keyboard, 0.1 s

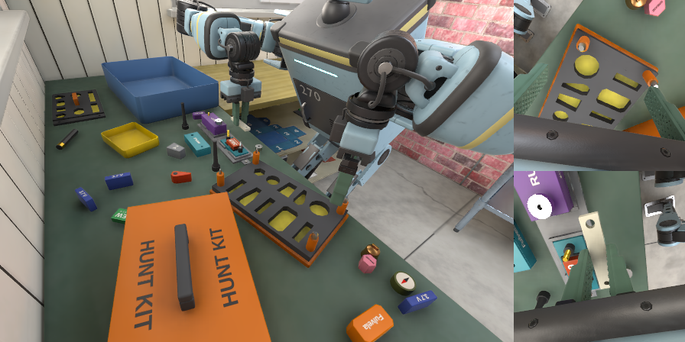R -28 343 684, 0 100 0, 83 0 55, 17. L 185 280 345, 1 100 0, -44 0 -90, 110. Base. Camera 419, 4 62 78, 100 -7 0

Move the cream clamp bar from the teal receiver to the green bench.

R> d3 f14 w12 x17
